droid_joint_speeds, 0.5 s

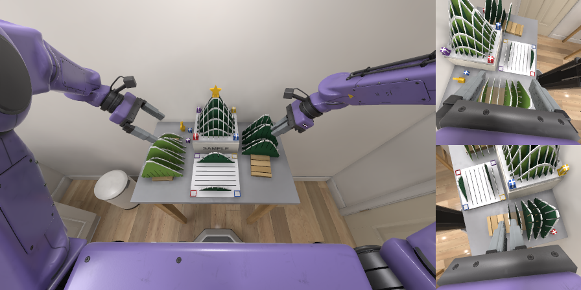R joints 160 17 -1 110 32 -56 91, 487 -216 1086, 10 47 -88, 99 -10 6, 13. L joints 156 -12 -24 109 88 -98 74, 461 213 1133, 0 -65 -76, -100 0 0, 94. Torso joints 796. Base. Head 0 54. Camera 122 1 1502, 58 0 -81, 1 -100 0

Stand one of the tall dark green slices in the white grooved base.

[-0.28, 0.07, 0.04, 0.01, -0.05, 0.30, -0.25, 0.87, 0.01, 0.00, 0.00, 0.01, 0.00, 0.00, -0.01, 0.00, 0.000, 0.000, 0.000, 0.000, 0.00, 0.00]
